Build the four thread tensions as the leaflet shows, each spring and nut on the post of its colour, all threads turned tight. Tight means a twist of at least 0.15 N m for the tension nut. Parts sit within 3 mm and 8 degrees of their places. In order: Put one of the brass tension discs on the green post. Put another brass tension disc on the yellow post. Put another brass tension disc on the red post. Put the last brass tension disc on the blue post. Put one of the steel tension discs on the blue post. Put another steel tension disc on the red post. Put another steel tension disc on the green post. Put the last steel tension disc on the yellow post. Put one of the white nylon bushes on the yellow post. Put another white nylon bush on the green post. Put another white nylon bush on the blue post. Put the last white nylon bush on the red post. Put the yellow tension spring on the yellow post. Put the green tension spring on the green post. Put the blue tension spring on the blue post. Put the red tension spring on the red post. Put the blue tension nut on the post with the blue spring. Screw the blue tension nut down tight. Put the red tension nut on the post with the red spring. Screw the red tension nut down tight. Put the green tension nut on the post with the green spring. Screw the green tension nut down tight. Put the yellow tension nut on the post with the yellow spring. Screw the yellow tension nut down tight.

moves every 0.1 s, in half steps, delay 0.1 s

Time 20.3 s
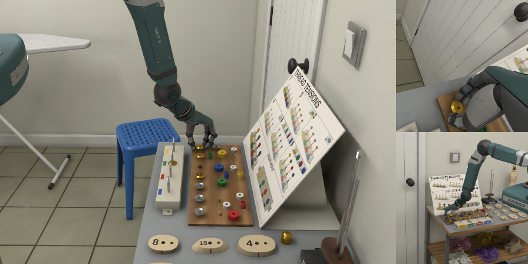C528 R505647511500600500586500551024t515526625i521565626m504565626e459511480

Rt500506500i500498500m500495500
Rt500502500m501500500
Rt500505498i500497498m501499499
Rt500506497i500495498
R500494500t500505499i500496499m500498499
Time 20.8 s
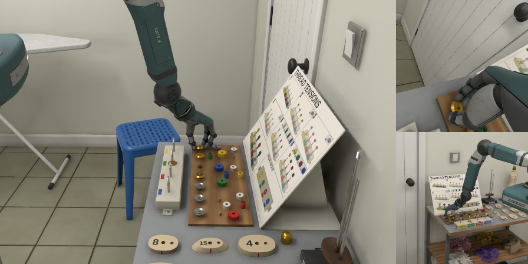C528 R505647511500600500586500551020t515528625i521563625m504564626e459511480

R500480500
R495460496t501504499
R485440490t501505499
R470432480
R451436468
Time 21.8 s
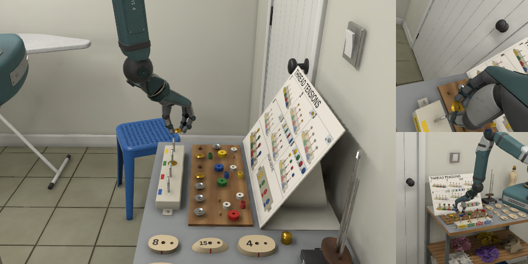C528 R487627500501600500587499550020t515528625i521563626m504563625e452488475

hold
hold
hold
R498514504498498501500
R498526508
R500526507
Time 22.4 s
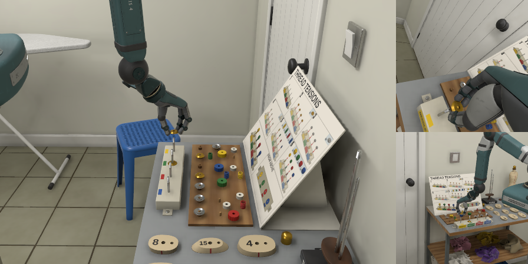C528 R485628499500600500586500551020t515529624i521563626m504563625e452488475

R499518503
R500510500
R500508500
hold
hold
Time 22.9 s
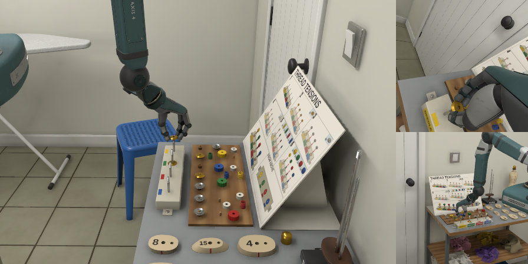C528 R485633500500600500586500551020t515529624i521563626m504563625e453493477

hold
R499506498
R499516498500500500500
R500524500
R498528501
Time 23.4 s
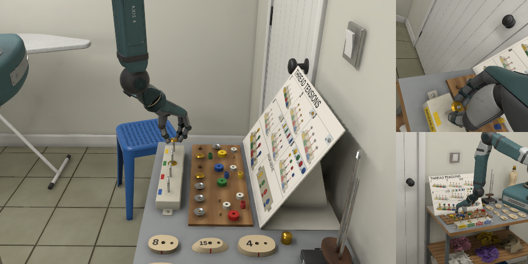C528 R485635500500600500586500551020t515529624i521563626m504563625e454494477

R500528500
R500526500
R500520500
R500512500
hold
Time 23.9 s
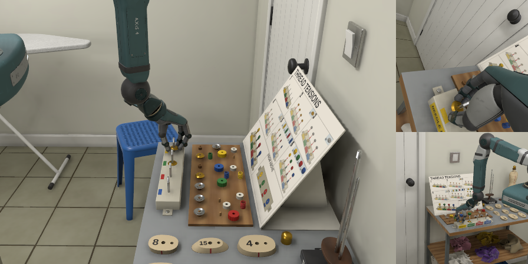C528 R485642500500600500586500551020t515529624i521563626m504563625e456501478

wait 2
Rt500503499i500497499m500498499
Rt500501500i500499500m500499500
Rt500498500i500502500m500502500
Rt500496500i500505500m500505500
Rt500494500i500509500m500508500
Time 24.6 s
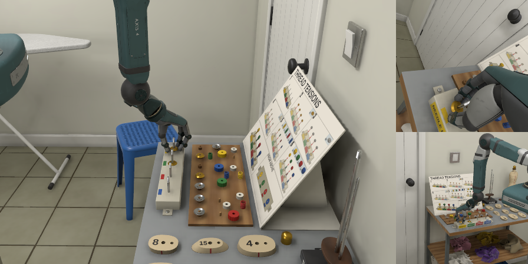C528 R485642500500600500586500551022t515527625i521563626m504564626e456501478

Rt500496500m500506500
Ri500504500
hold
R500492500t500501500
R500478500i500499500
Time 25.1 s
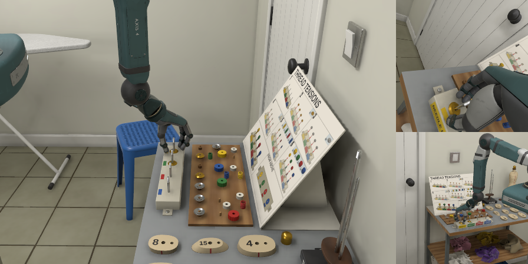C528 R485642500500600500586500551034t515522625i521572626m504571625e456501478

R500454500
R502424499
R521432497500504500500
R558470492500508500500
R582512489500512500500
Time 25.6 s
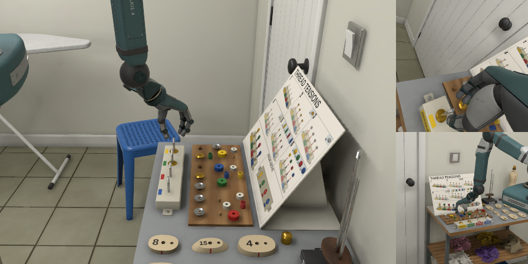C528 R487629500500600500587500550033t515523625i521571626m504571625e452489475

R584542488500512500500
R564548491500508500500
R537540492
R518526494
R505512497
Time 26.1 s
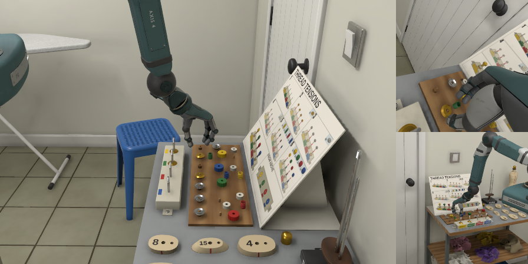C528 R504637498500600500590500543033t515523625i521571626m504571625e459499472

hold
hold
R497508511500498500500
R494518522500496500500
R494526517
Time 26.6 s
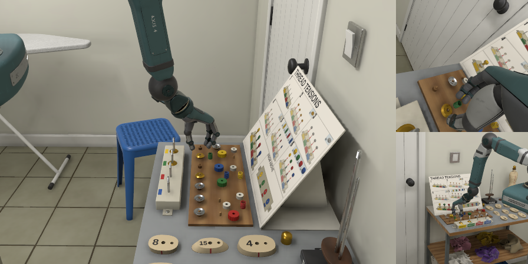C528 R505639498500600500590500544033t515523625i521571626m504571625e460501472

R497528506
R498526501
R500522500
R500514500
R500508500
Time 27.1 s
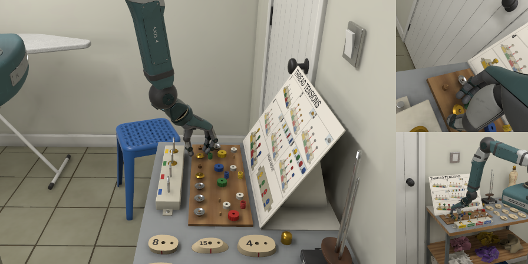C528 R504646500500600500589500545033t515523625i521571626m504571625e461508474

R501504497
R503502494500502500500
R504500491
R503500489500502500500
R505500488500502500500
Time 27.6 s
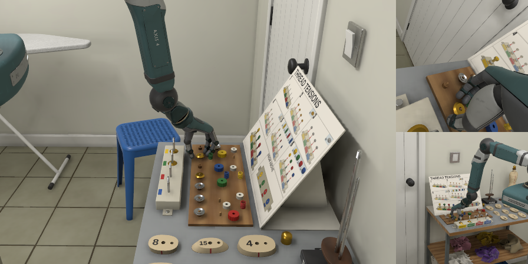C528 R505647499500600500590500544033t515523625i521571626m504571625e461509474

R504500491500502500500
hold
hold
hold
R499498503
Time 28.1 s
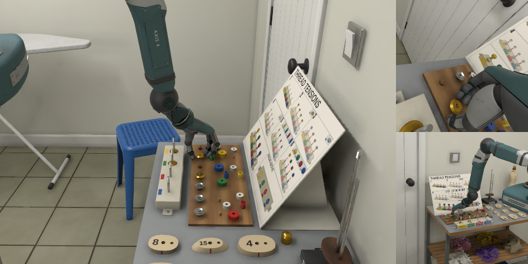C528 R505647498500600500590500543033t515523625i521571626m504571625e462509473

R499494503
R498492501
hold
R499500503
R499504503
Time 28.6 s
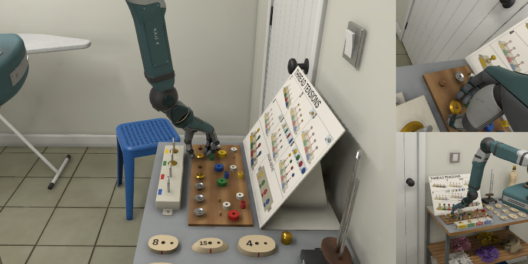C528 R505646498500600500590500543033t515523625i521571626m504571625e461508473

R500506500
R500506500
hold
hold
hold
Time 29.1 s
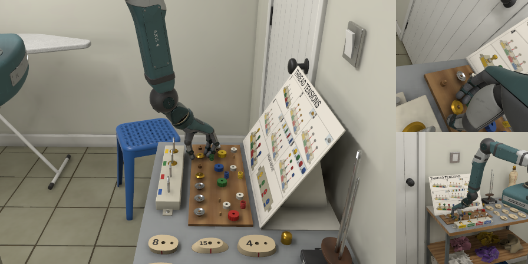C528 R505647498500600500590500543033t515523625i521571626m504571625e462509473

Rt500506500i500493500m500495500
hold
Ri500492499m500495500
Rt500505500i500492499m500495500
Rt500500499i500498500m500495500
Rm500494500
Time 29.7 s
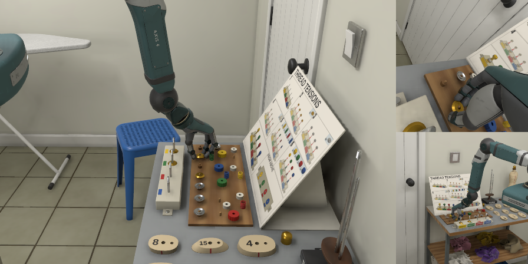C528 R505647498500600500590500543021t515528625i521563626m504565626e462509473

Rt500505499i500496499m500499499
Rt500509498i500494498m500499498
R499492498t500508499
R499480498t500506499i499496499
R492466486m500498500
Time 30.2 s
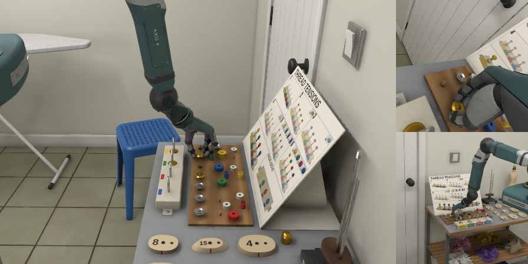C528 R505646498500600500590500543019t515529624i522562626m504564625e461508473

R481452467500504500500
R469452446500508500500
R462456430500510500500i500495499
R457462423500512500500t500507499m500497499
R455464422500514500500i500495498
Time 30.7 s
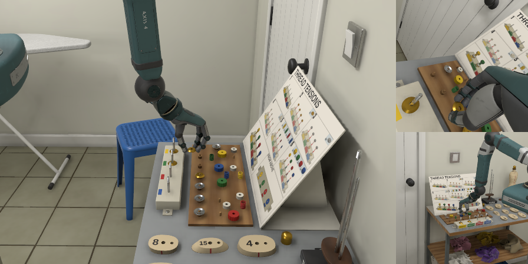C528 R497634486500600500593500537019t515529624i521561626m504564626e460496467

R455468422500514500500t501507498
R457472423498514501500
R466480434498514501500
R477490453500510500500
R487498473498506501500
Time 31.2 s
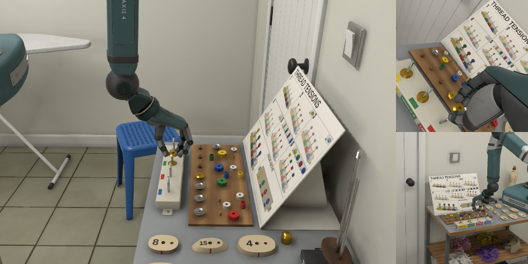C528 R486627467501600500597499525018t515529624i521561625m504564626e459487457

hold
hold
hold
R499514505500498500500
R497526511
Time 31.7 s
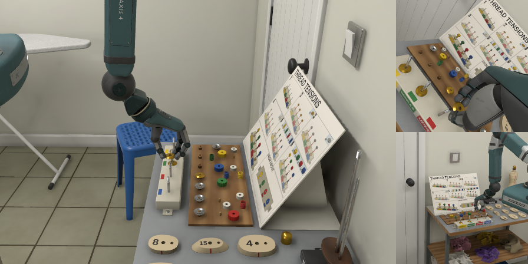C528 R485627465500600500597500524018t515529624i521561625m504564626e459486455

R499524510500498500500
R500516504
R500510500
R500508500
hold
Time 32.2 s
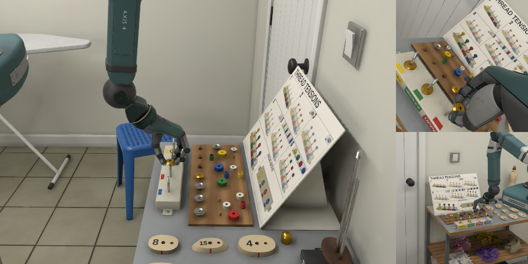C528 R485632466500600500597500525018t515529624i521561625m504564626e461491456

hold
R500500500
hold
R500502500
R500508500
R500514500
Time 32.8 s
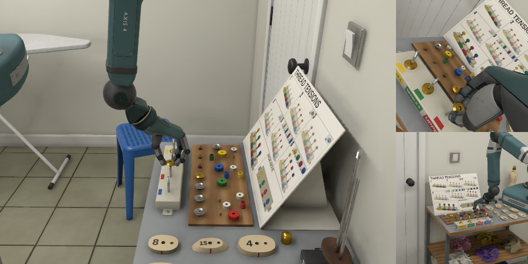C528 R485633467500600500597500525018t515529624i521561625m504564626e462492457

R500520500
R500526500
R500530500
R500528500
R500520500
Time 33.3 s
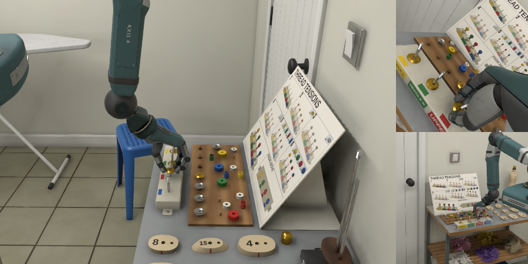C528 R485640467500600500597500525018t515529624i521561625m504564626e464498457

R500512500
hold
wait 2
Rt500503499i500498499m500498499
Rt500501500i500499500m500499500
Rt500498500i500502500m500502500
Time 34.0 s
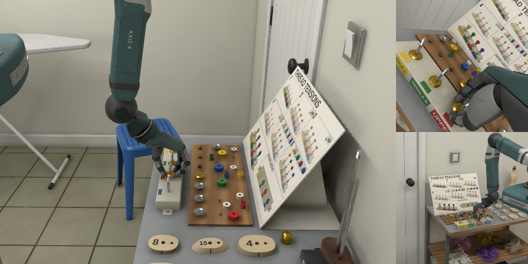C528 R485642467500600500597500525019t515529624i521561625m503564625e465502457

Rt500496500i500504500m500505500
Rt500493500i500510500m500508500
Rt500495500
Ri500505500m501503500
hold
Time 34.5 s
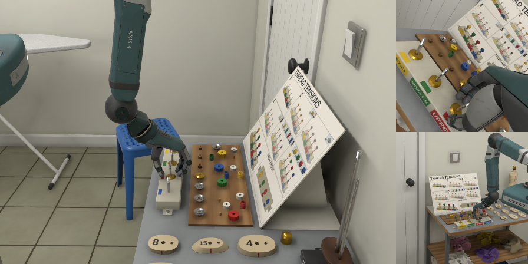C528 R485642467500600500597500525033t515523624i521570625m503571626e465502457

R500492500
R500476500
R500450500
R503422501
R526428506
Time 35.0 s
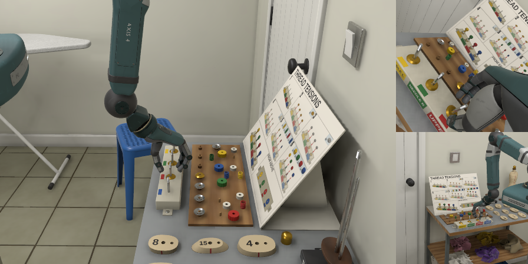C528 R485636467500600500597500525034t515522624i521571625m504572626e463496457

R563464512
R583508516
R583544516500502500500
R561554513
R532548507
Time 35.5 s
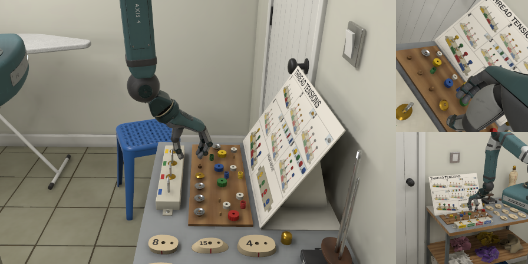C528 R501631470500600500597500525034t515522624i521571625m504572626e461491456

R511532503
hold
R500502500500500500500
R499500498
hold
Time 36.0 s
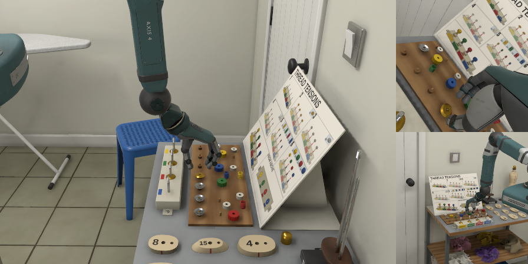C528 R505639471500600500597500524034t515522624i521571625m504572626e464499457

R501508502
R501522506
R500532507500498500500
R499536503
R500530500
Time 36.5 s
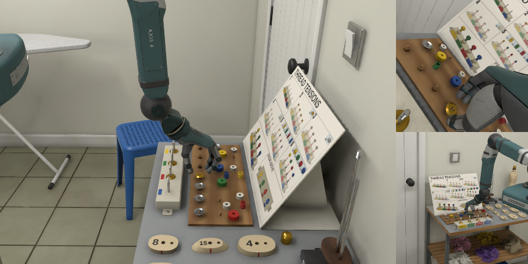C528 R505644472500600500597500525034t515522624i521571625m504572626e466503457

R500518500
R500508500
hold
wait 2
Rt500506500i500496500m500495500
hold
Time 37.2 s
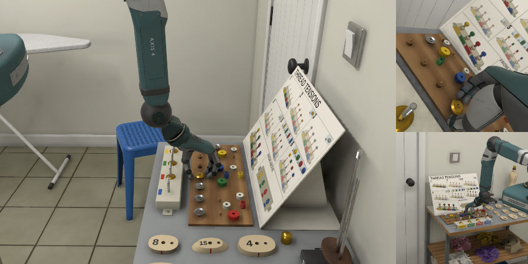C528 R505647471500600500597500525034t515522624i521571625m504572625e467507458

Rt500506500i500495500m500495500
Rt500505500i500495500m500495500
Rt500504500i500495500m500495500
Rt500499500i499500500m500495500
Ri500501500m500494500
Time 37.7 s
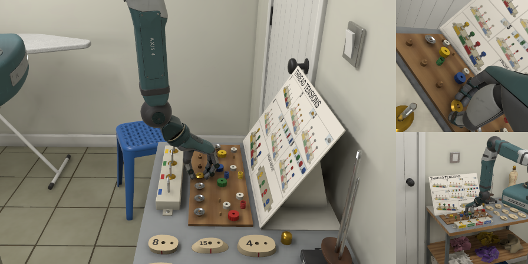C528 R505647471500600500597500525021t515529625i522565626m504564626e467507458

Rt501504499i500497499m500499499
Rt501509498i500494499
Rt501507499i500496499
R500490500
R500476500m500499500
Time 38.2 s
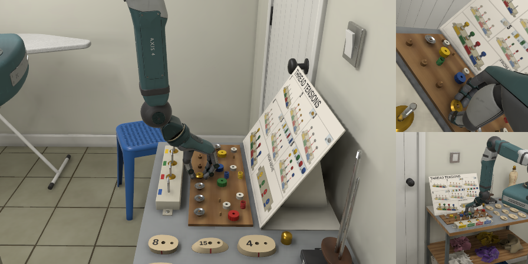C528 R505647471500600500597500525020t515529624i521565626m504563625e467507458

R490462487500502500500i499496499
R473448465500506500500
R457444446500510500500
R446450434500514500500t500506498i500495499m500498499
R443458429500516500500t500507498
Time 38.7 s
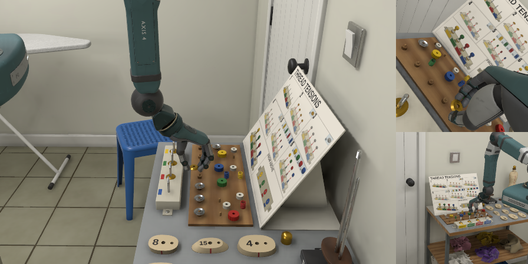C528 R499636465500600500598500521020t515529625i521565625m504563625e464496454

R443462426500516500500i500494499
R451470436498514501500
R464482454499512503500
R480494474
R493500488
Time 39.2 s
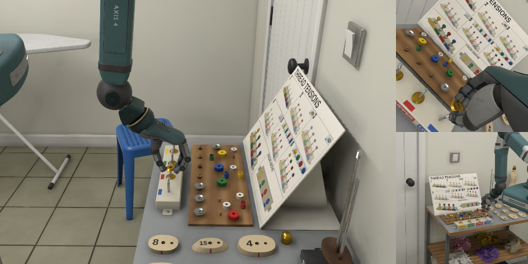C528 R486627449500600500600500508019t514530624i521565626m504562625e461487443

hold
hold
hold
R501514502
R501526506
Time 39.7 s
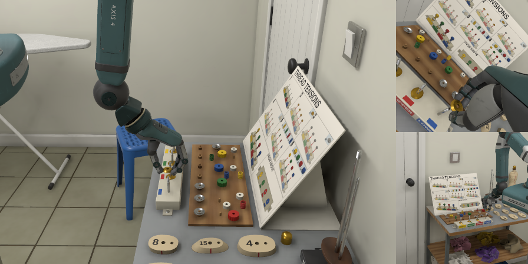C528 R485627447500600500600500507019t514530624i521565626m504562625e461486442

R500524504
R501516502
R500512500
R498508501
R500504500
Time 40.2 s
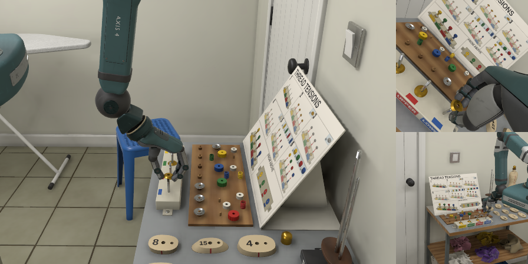C528 R485632448500600500600500507019t514530624i521565626m504562625e464492443

hold
hold
R500500500
R500502500
R500508500
R500514500
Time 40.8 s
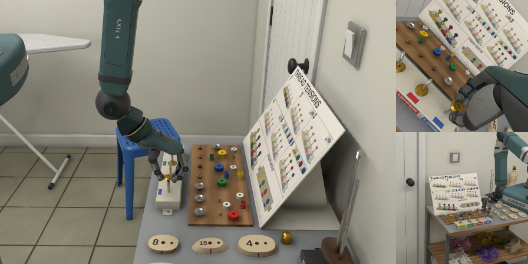C528 R485633448500600500600500507019t514530624i521565626m504562625e464493443

R500520500
R500526500
R500528500
R500528500
R500520500
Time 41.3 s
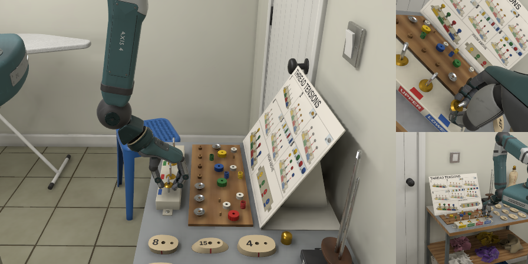C528 R485640448500600500600500507019t514529624i521565626m504562625e467499443

R500512500
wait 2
R500500500
hold
Rt501505499i500495499m500499500
Rt500502500i500498500m500499500
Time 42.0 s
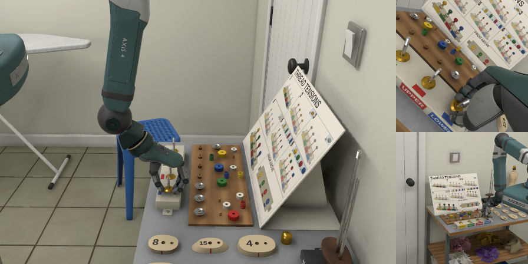C528 R485642448500600500600500507019t514529624i521565626m504562625e468502443

Rt500499500i500501500m500501500
Rt500497500i500503500m500503500
Rt500495500i500505500m500506500
Rt501493500i500507500m500508500
Rt501496500i500504499
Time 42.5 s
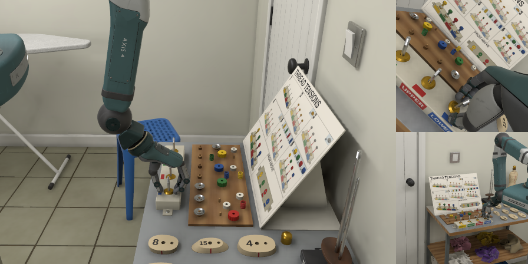C528 R485642448500600500600500507028t514525624i521569626m504567625e468502443

hold
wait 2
R500498500
R500484500
R500464500
R508438493
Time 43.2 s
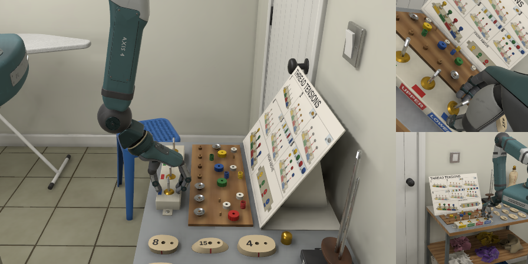C528 R485641448500600500600500507034t515522624i521571625m504571625e467500443

R518426483500504500500
R542452464500510500500
R564496447500516500500
R573530439500516500500
R566546443500514500500
